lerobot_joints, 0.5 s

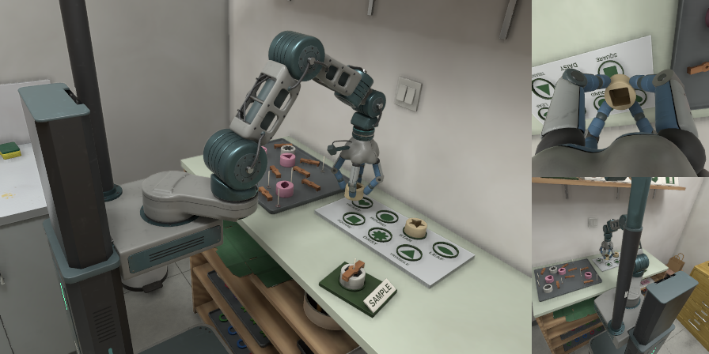R joints 49 -49 28 98 0 53 -34, 576 -129 111, 0 0 -100, 83 56 0, 49, tips 0 -35 156, 33 0 157, 0 34 157, -33 0 157. Torso joints 590. Base. Camera -273 -868 713, 51 72 -47, 82 -57 3
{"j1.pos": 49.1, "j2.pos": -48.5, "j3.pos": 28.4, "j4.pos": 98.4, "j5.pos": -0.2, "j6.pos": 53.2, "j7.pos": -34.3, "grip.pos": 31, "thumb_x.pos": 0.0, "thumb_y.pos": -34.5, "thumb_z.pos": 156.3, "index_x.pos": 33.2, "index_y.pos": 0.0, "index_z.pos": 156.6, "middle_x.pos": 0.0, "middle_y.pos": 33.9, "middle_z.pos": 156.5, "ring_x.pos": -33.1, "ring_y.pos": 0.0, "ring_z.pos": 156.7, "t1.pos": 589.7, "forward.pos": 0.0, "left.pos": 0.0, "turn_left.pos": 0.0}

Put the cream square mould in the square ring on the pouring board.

{"j1.pos": 51.4, "j2.pos": -48.4, "j3.pos": 29.3, "j4.pos": 100.4, "j5.pos": -0.1, "j6.pos": 50.2, "j7.pos": -38.6, "grip.pos": 22, "thumb_x.pos": 0.0, "thumb_y.pos": -23.6, "thumb_z.pos": 152.3, "index_x.pos": 15.1, "index_y.pos": 0.0, "index_z.pos": 149.5, "middle_x.pos": 0.0, "middle_y.pos": 17.1, "middle_z.pos": 150.0, "ring_x.pos": -15.0, "ring_y.pos": 0.0, "ring_z.pos": 149.9, "t1.pos": 589.7, "forward.pos": 0.2, "left.pos": 0.0, "turn_left.pos": 0.0}
